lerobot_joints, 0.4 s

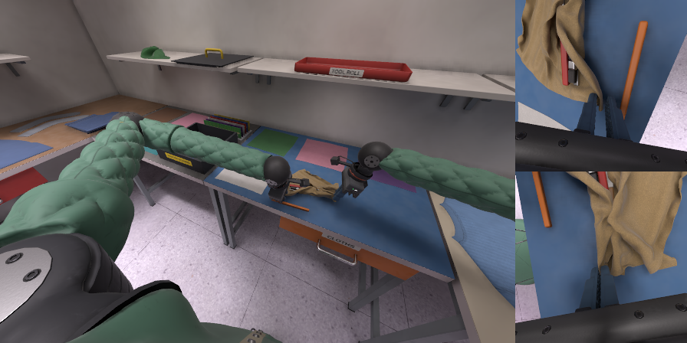R joints 81 43 -89 117 87 -75 -21, 660 -63 802, -2 24 -97, 100 9 0, 2. L joints 83 51 -98 136 52 -78 -3, 605 129 783, 42 -9 -91, -91 3 -42, 14. Torso joints 540. Base. Camera 139 35 1307, 69 31 -65, 41 -91 0
{"right_j1.pos": 81.5, "right_j2.pos": 43.1, "right_j3.pos": -89.1, "right_j4.pos": 117.4, "right_j5.pos": 87.0, "right_j6.pos": -75.2, "right_j7.pos": -21.4, "right_grip.pos": 2, "left_j1.pos": 83.3, "left_j2.pos": 50.6, "left_j3.pos": -98.5, "left_j4.pos": 135.5, "left_j5.pos": 52.0, "left_j6.pos": -77.5, "left_j7.pos": -2.9, "left_grip.pos": 13, "t1.pos": 539.8, "forward.pos": 0.0, "left.pos": 0.0, "turn_left.pos": 0.0}

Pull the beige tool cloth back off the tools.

{"right_j1.pos": 81.5, "right_j2.pos": 43.1, "right_j3.pos": -89.1, "right_j4.pos": 117.4, "right_j5.pos": 87.0, "right_j6.pos": -75.2, "right_j7.pos": -21.4, "right_grip.pos": 0, "left_j1.pos": 85.3, "left_j2.pos": 50.9, "left_j3.pos": -96.8, "left_j4.pos": 136.4, "left_j5.pos": 55.7, "left_j6.pos": -79.1, "left_j7.pos": -3.6, "left_grip.pos": 18, "t1.pos": 539.8, "forward.pos": 0.0, "left.pos": 0.0, "turn_left.pos": 0.0}
